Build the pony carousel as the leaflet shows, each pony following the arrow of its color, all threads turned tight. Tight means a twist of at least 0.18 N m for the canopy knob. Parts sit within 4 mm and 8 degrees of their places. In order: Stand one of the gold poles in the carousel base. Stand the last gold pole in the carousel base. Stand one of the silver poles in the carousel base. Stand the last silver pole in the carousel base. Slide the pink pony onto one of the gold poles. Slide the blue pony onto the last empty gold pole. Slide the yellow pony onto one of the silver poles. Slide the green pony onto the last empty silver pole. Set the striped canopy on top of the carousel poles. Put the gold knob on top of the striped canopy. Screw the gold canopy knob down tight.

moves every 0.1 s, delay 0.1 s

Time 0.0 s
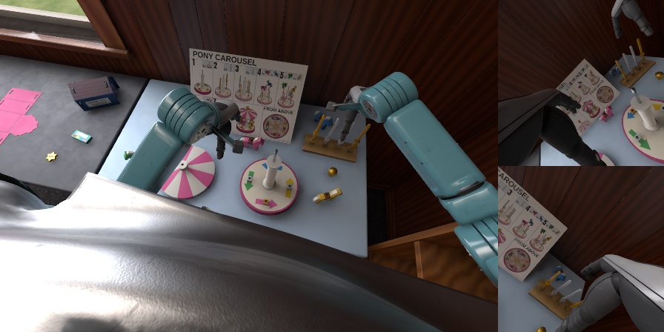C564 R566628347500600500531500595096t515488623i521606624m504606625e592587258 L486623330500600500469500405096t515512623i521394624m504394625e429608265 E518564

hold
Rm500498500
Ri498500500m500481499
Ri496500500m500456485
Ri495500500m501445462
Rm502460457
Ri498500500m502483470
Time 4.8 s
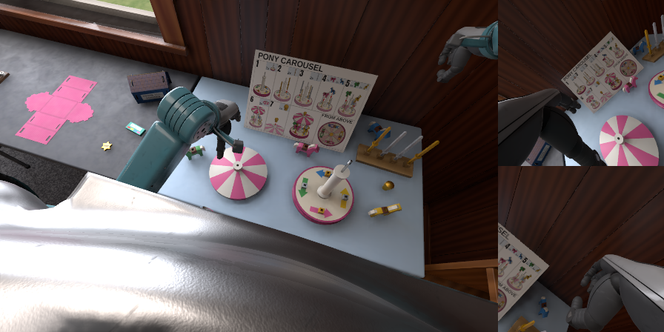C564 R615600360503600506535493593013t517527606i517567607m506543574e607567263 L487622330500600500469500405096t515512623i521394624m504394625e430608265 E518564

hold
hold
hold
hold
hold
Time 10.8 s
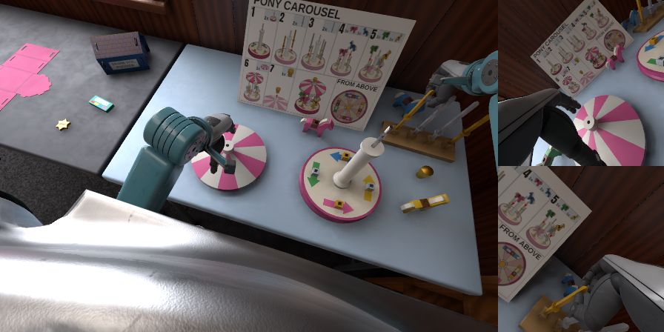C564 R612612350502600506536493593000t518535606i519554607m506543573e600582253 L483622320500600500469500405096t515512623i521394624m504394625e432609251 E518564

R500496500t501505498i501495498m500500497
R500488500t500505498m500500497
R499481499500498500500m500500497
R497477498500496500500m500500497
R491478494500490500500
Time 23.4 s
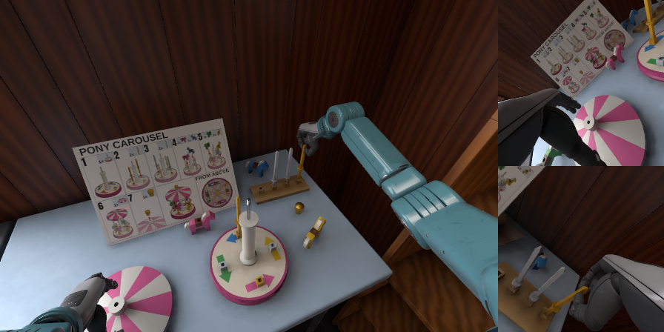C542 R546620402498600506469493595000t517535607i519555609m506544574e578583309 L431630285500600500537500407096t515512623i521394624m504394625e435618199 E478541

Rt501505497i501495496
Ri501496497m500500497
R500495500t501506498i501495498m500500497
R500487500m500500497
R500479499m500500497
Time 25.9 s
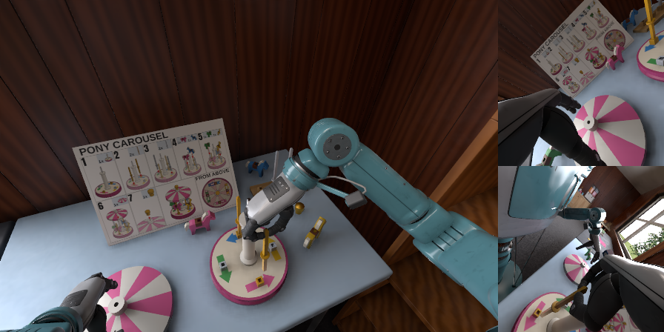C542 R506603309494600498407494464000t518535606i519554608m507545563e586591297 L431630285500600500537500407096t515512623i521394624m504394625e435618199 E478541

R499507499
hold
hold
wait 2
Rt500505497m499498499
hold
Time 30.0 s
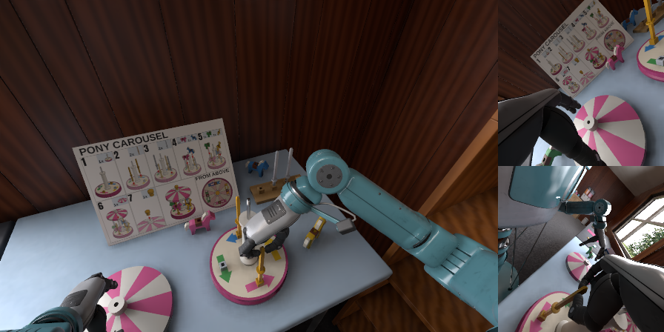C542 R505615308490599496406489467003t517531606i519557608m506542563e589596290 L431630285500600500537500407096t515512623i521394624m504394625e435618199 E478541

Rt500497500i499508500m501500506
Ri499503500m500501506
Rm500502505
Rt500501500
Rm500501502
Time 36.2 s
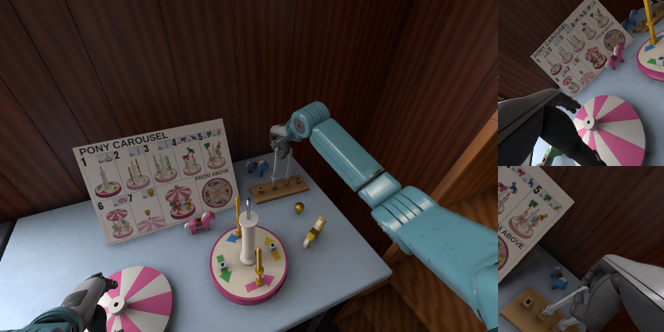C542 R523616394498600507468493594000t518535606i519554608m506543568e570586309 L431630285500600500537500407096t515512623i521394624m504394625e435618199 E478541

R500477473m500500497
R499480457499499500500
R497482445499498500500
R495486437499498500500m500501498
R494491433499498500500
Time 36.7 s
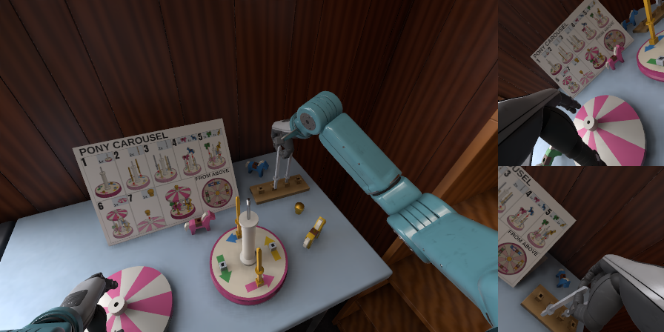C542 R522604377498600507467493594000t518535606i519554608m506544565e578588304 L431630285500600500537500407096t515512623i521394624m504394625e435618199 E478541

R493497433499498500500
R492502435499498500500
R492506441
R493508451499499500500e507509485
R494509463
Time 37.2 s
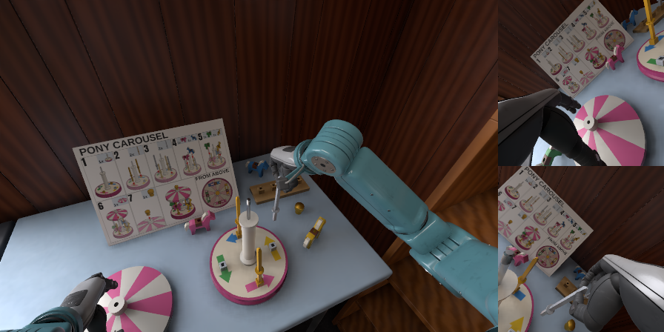C542 R518603344497600507464492593000t518535606i519554608m506545563e585595294 L431630285500600500537500407096t515512623i521394624m504394625e435618199 E478541

R496508476499499500500
R498506487
R499503495
hold
hold
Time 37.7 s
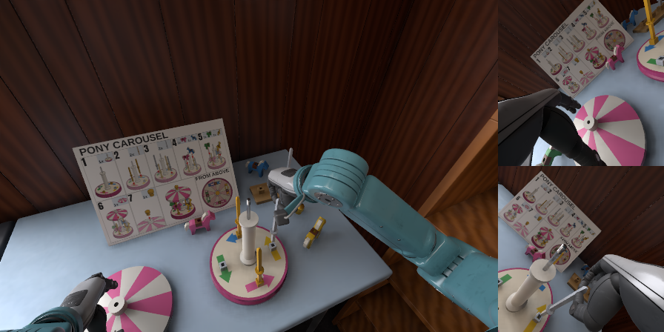C542 R516606332497600507463493593000t518535606i519554608m506545563e587598289 L431630285500600500537500407096t515512623i521394624m504394625e435618199 E478541

Rt500505498m499498499
hold
Rm499498500
hold
Rm500499501
Rm500499501
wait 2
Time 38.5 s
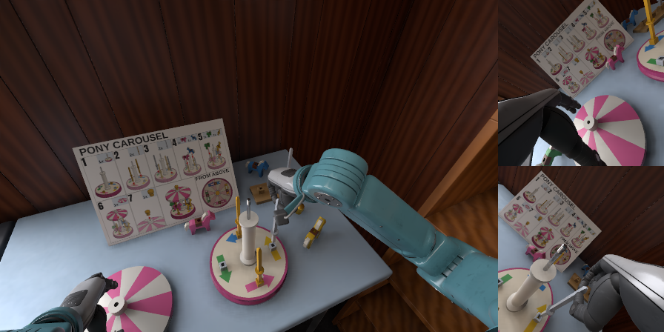C542 R516606332497600506463493593000t518535606i519554608m505541563e587598290 L431630285500600500537500407096t515512623i521394624m504394625e435618199 E478541

hold
R500502500
R500504500500501500500
R500506499
R500506499501501499500
R500506499501501499500
R500506500500502500500
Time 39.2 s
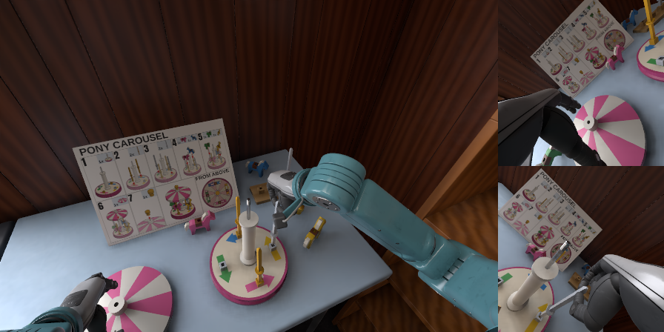C542 R516608332498600507464493593000t518535606i519554608m505541563e587598288 L431630285500600500537500407096t515512623i521394624m504394625e435618199 E478541

R500506500
R500506500
R500506500
R500506500
R501506500
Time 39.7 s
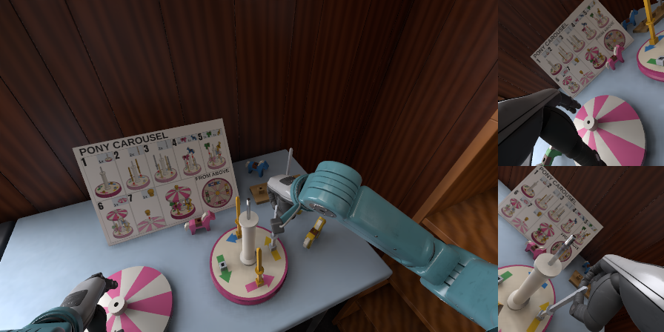C542 R516611332498600507465493594000t518535606i519554608m505541563e587599287 L431630285500600500537500407096t515512623i521394624m504394625e435618199 E478541

R500506500
R500506500
R500506500
R500505500
R500503500
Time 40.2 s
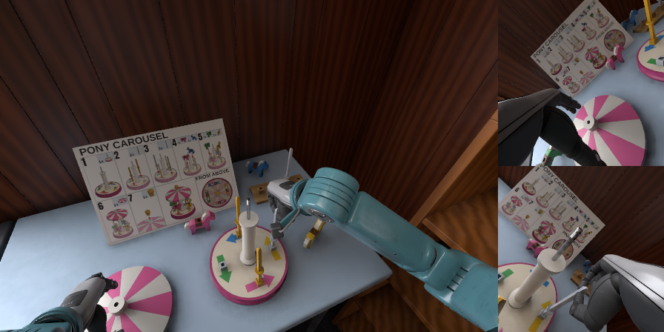C542 R516614332498600507465493594000t518535606i519554608m505541563e588600285 L431630285500600500537500407096t515512623i521394624m504394625e435618199 E478541

hold
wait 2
Rt500503499i500497498
Rt499500500i500499500
Rt500499500i500501500
Rt500498500i500502500
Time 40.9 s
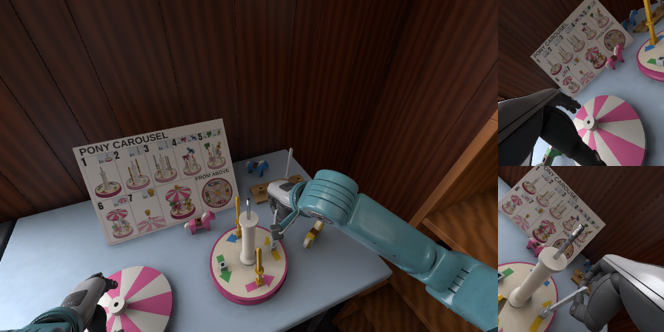C542 R516615332498600507465493594000t517534606i519554608m505541563e589600284 L431630285500600500537500407096t515512623i521394624m504394625e435618199 E478541

Rt501497500i500503500
Rt500497500
Rt500492500i499510499m500501504
Rt499493501i498511499m501500506
Rt500497500m501500506
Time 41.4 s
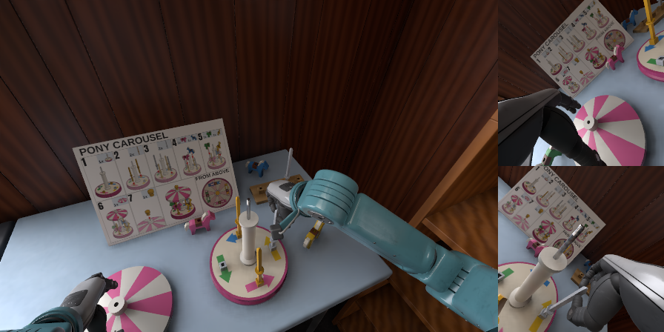C542 R516615332498600507465493594009t517528606i518562608m505542566e589600284 L431630285500600500537500407096t515512623i521394624m504394625e435618199 E478541

Rm501501506
Ri500501500m500502505
hold
hold
hold
R500499500
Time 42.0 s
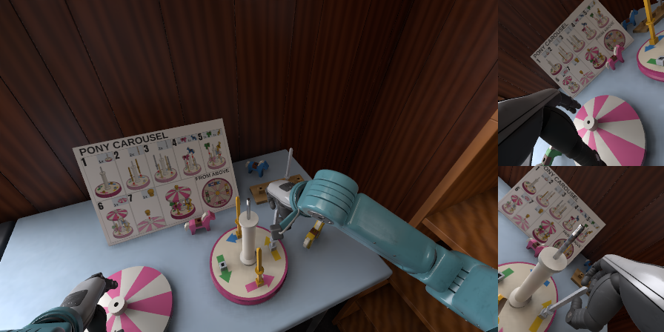C542 R516615332498600507465493594014t518526606i517568607m506543574e589600284 L431630285500600500537500407096t515512623i521394624m504394625e435618199 E478541

hold
R500495500
R500488500
R501480502
R502475507
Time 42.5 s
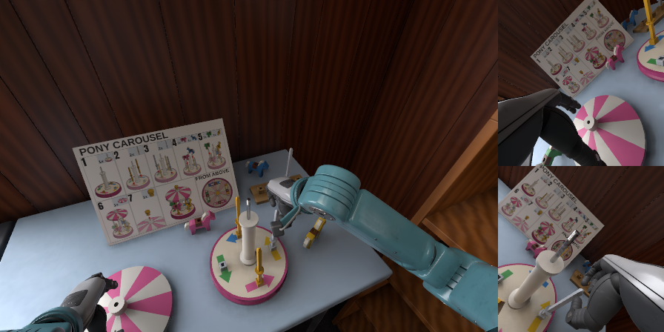C542 R516612332498600507465493594014t518526606i517568607m506543574e588600286 L431630285500600500537500407096t515512623i521394624m504394625e435618199 E478541

R506477518
R511483534
R516489549
R519494560500501500500
R519498566
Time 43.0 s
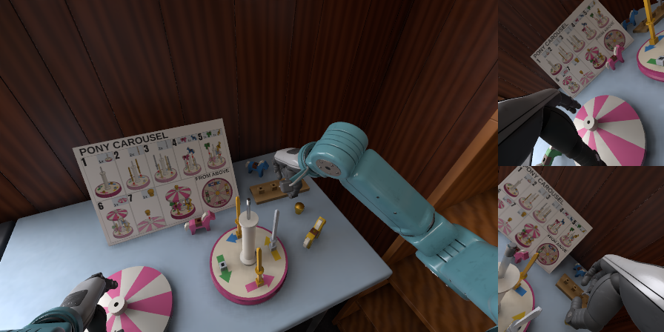C542 R522603348498600506465493594014t518526606i517568607m506543574e587594294 L431630285500600500537500407096t515512623i521394624m504394625e435618199 E478541

R519501568
R518503568501501500500
R517505567
R515507561501501500500
R512508551
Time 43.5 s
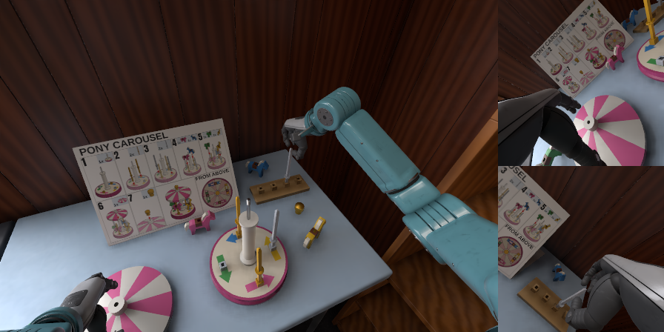C542 R531603383498600506467494594014t518526606i517568607m506543574e583586304 L431630285500600500537500407096t515512623i521394624m504394625e435618199 E478541

R508509538
R504509524
R502507513
hold
R500501501
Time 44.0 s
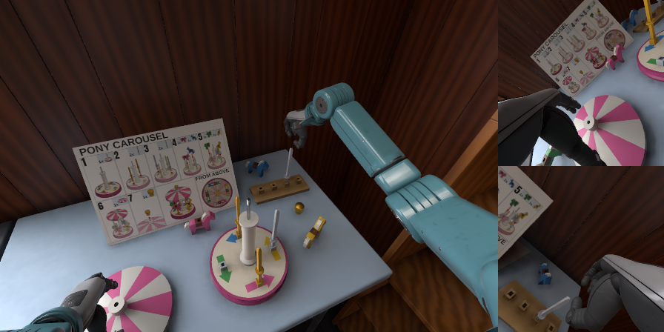C542 R535607398498600506467493594014t518526606i517568607m506543574e576581310 L431630285500600500537500407096t515512623i521394624m504394625e435618199 E478541

hold
hold
R500508500
R500516500500501500500
R500523500
R500525500
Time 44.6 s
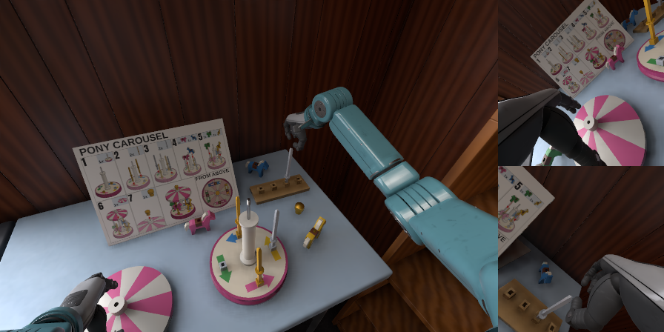C542 R534610398498600507468493594014t518526606i517568607m506543574e575582310 L431630285500600500537500407096t515512623i521394624m504394625e435618199 E478541

R500522500
R500516500
R500508499
hold
R500500500
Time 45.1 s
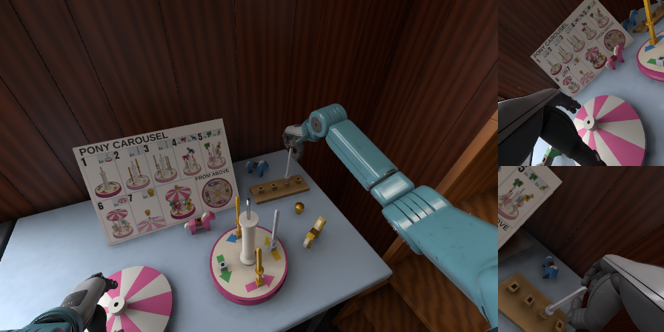C542 R535620398498600507468493594014t518526606i517568607m506543574e575586308 L431630285500600500537500407096t515512623i521394624m504394625e435618199 E478541

hold
hold
Rt500505500i500495500
hold
Ri501495500
Ri501495500
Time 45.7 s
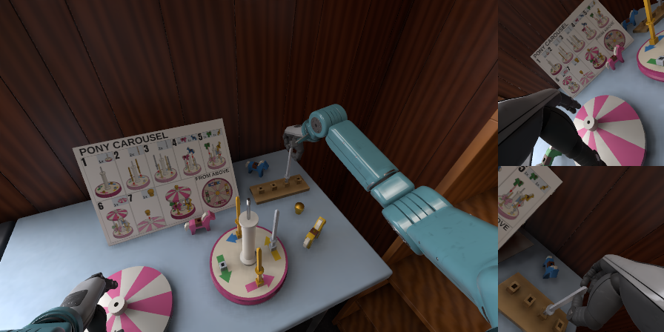C542 R535620398498600507468493594008t518530606i518564608m506543574e575586308 L431630285500600500537500407096t515512623i521394624m504394625e435618199 E478541

Rt500501500i501495500
Rt500502500i500495500
Rt500503500i500495500
Rt500503500i500495500
Rt500503500i501495500
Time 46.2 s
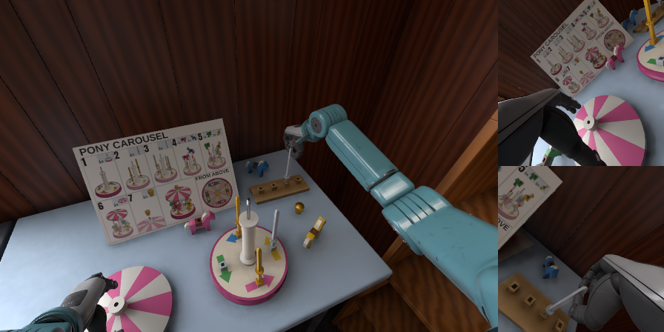C542 R535620398498600507468493594001t518534607i518557608m506543574e575586308 L431630285500600500537500407096t515512623i521394624m504394625e435618199 E478541

Rt500503500i501495500
Rt500500499i500499499
Rt500502497i500497497m500500498
Rt501505496i501496496m500500497
Rm500500497
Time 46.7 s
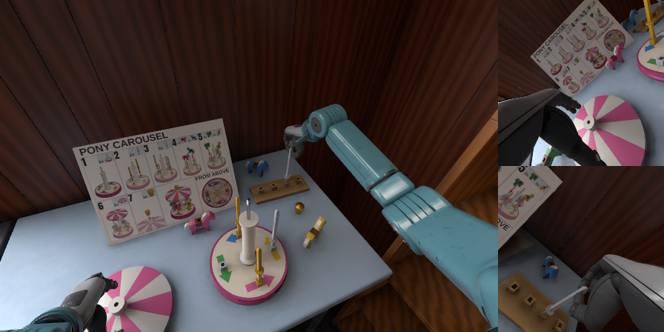C542 R535620398498600507468493594000t517535606i519554607m506543573e575586308 L431630285500600500537500407096t515512623i521394624m504394625e435618199 E478541

R500495500t501505498i501495498m500500497
R500487500m500500497
R500478500m500500497
R499473500
R492466499m500500497
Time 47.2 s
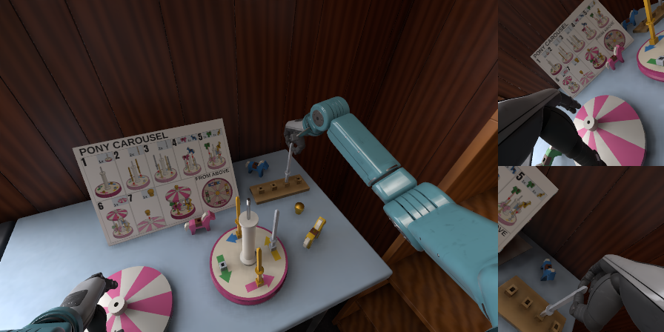C542 R534614398498600507468493594000t518535606i519554608m506543568e575584309 L431630285500600500537500407096t515512623i521394624m504394625e435618199 E478541

R481456498
R467451493499500500500m500500497
R455452487
R448457480500499500500
R444463473m500501499
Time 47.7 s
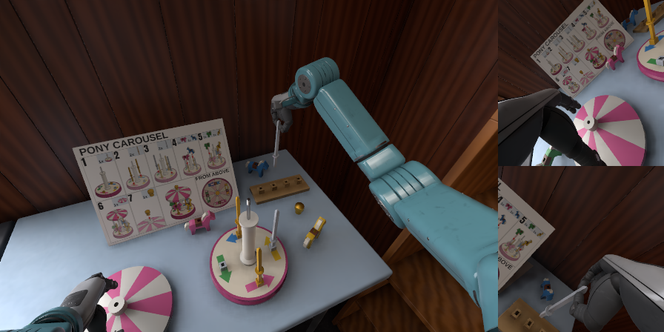C542 R519591394498600506468493594000t518535606i519554608m506543564e568577315 L431630285500600500537500407096t515512623i521394624m504394625e435618199 E478541

R444469466500499500500
R446475458
R451483450499498500500e475500500
R457489444
R465497438
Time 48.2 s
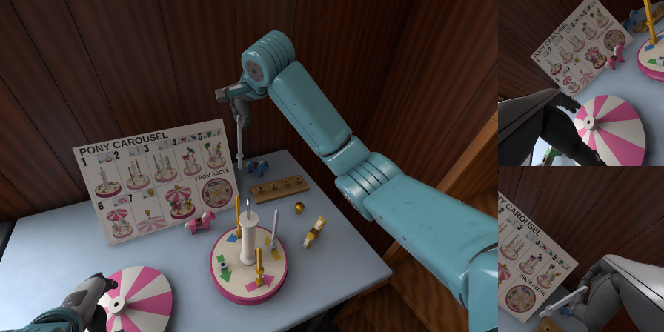C542 R492578373498600507466493594000t518535606i519554608m506544563e553574317 L431630285500600500537500407096t515512623i521394624m504394625e435618199 E478541

R473504433499498500500
R482512432
R490520432e499521487
R496530435499499500500e514514493
R502539440e523511496
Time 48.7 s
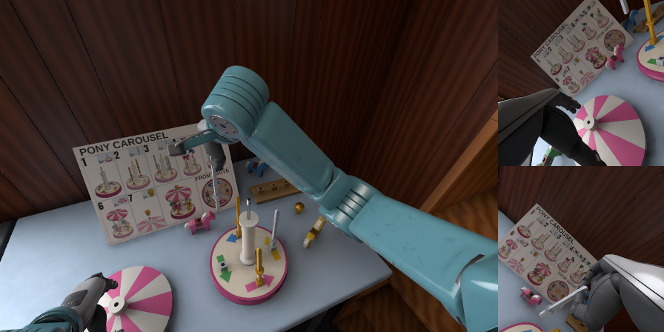C542 R481583338497600507464493593000t518535606i519554608m506544563e546583312 L431630285500600500537500407096t515512623i521394624m504394625e435618199 E478541

R506545452499499500500e524515492
R506545466e521519487
R504538480
R503528491
R501517497
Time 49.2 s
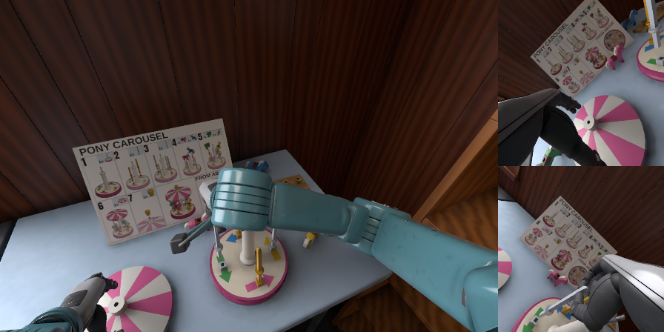C542 R482603319497600507463493593000t518535606i519554608m506544563e556591307 L431630285500600500537500407096t515512623i521394624m504394625e435618199 E478541

hold
R500502500
hold
hold
Ri501494497m499498499
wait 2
Rm500498500
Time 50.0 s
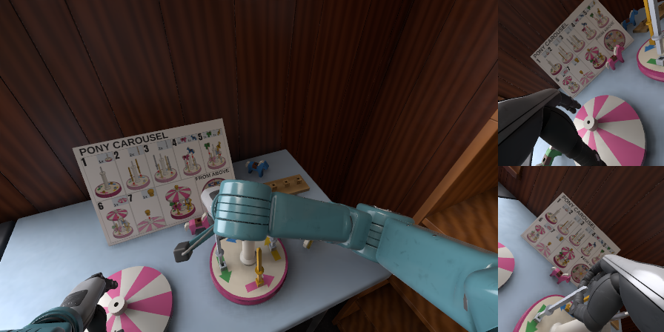C542 R483606319497600506463493593000t518535606i519554608m505543563e558593306 L431630285500600500537500407096t515512623i521394624m504394625e435618199 E478541

hold
Rm500499501
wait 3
R500501500
R501504500501501499500
R501506500
R500506500502501500500
R500505500502502500500
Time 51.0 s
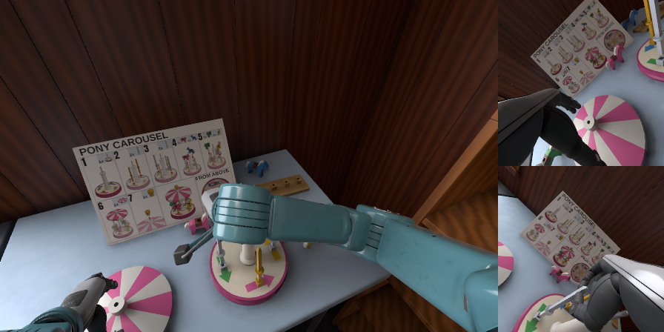C542 R483607319498600507464493593000t518535606i519554608m505541563e558593305 L431630285500600500537500407096t515512623i521394624m504394625e435618199 E478541

R501506499502502499500
R500506499
R500506500
R500506500
R500506500
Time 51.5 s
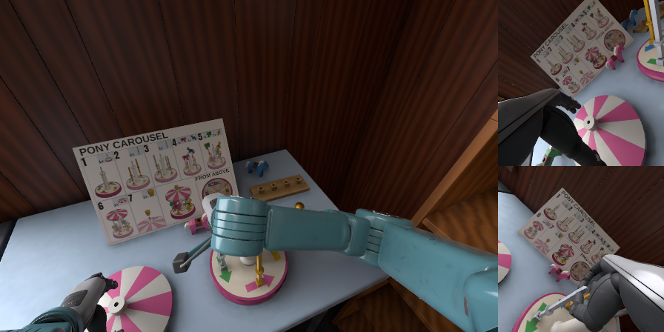C542 R483610319499600510466491593000t518535606i519554608m505541563e558594304 L431630285500600500537500407096t515512623i521394624m504394625e435618199 E478541

R500506500
R500506500
R500506500
R500506500
R500506500
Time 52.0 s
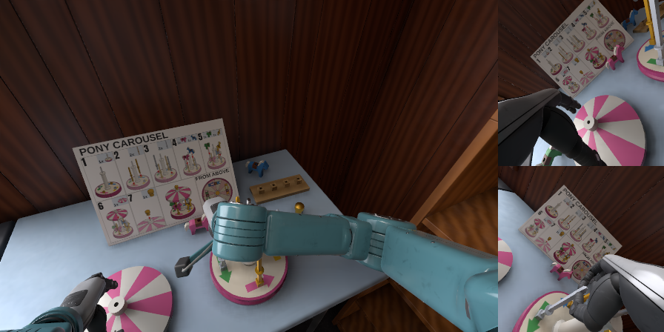C542 R483614319499600509466491593000t518535606i519554608m505541563e559595303 L431630285500600500537500407096t515512623i521394624m504394625e435618199 E478541

hold
hold
hold
hold
Rm500499500 Lm500501500
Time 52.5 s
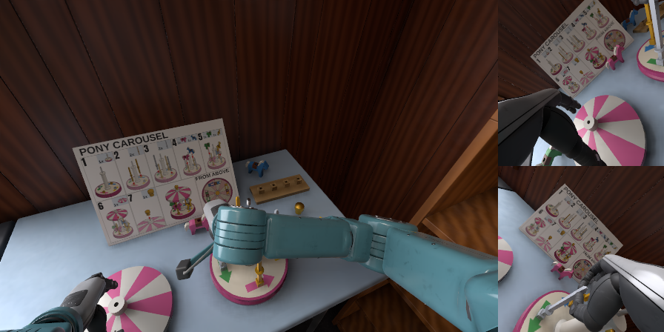C542 R483615319499600510466491593000t518535606i519554608m505541563e560596302 L431630285500600500537500407096t515512623i521394624m504394625e435618199 E478541

Rt500502499i500497499 Lt500494501i500506501m500506500
Rt500499500i500500501m500501500 Lt500489501i500511501m500512500
Ri500501500m500501500 Lt500489501i500512501m500512500
Rt500498500i500502500 Lt500487500i500512500m500512500
Rt500498500i500503499 Lt500488500i500511500m500512500
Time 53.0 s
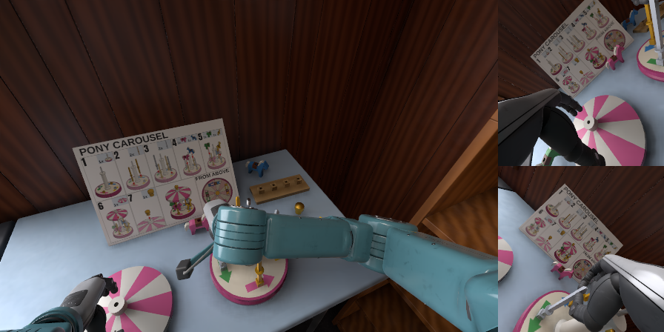C542 R483615319499600510466491593000t518534606i519554609m505541563e560596302 L431630285500600500537500407082t515502624i521405626m504405625e435618199 E478541

Rt500496501i500504499 Lt500488500i500511500m500512500
Rt500492501i499511500m500500505 Lt500488500i500511500m500512500
Rt499493501i498510500m501501507 Lt500496500i500502500m500501500
Rt500497499m501501507 Lt501486498i500508499m500504499
Rm500502505 Lt500499500i500504500m500504500
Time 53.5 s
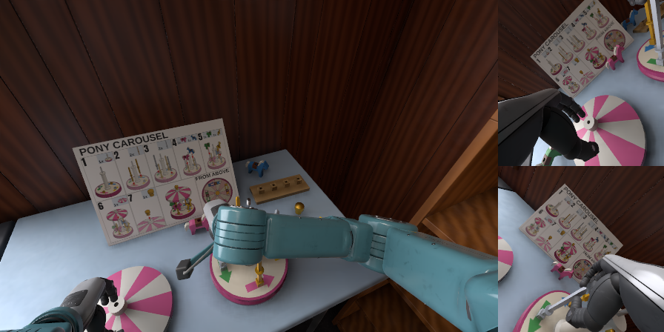C542 R483615319499600510466491593012t518526607i518565608m506541568e560596302 L431630285500600500537500407049t515485624i521421626m504421625e435618199 E478541

Rt500501499i500501500m500502504 Lt499500500i500502500m500501500
Lt500490499i500508499m500505500
L501499503t499500500i500500499m500501500
L501497509t500502500i500499500e494500511
L503496518500500499500i500496501e486499520
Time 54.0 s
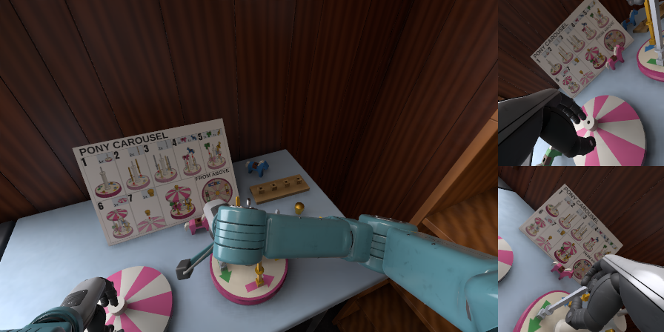C542 R483615319499600510466491593015t518526606i517568608m506544574e560596302 L431630285500600500537500407034t515476624i521429625m504425625e435618200 E478541

L504496526501500498500e478497527
L506497535502501496500e473494533
R500499500 L507498543503501493500e476492536
R500494500 L508499548504502489500e481490536
R500486500 L508501550505502486500e488490533
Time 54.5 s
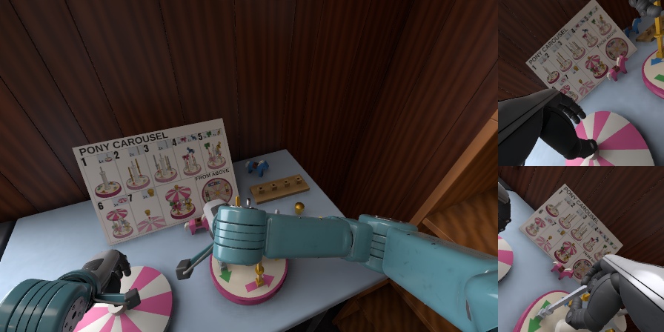C542 R483615319499600510466491593015t517526606i517568608m506544574e560596302 L434628300506600502536500407042t515482624i521425626m504424625e425615214 E478541

R502477504 L509503551506502485500e489489530
R504470509501500501500 L510504552507502484500e487487529
R510462516503500501500 L510506550507502483500e487486527
R515452525506500502500 L511507548507503482500e489486525
R519445530508500503500 L511509543507502483500e492486523
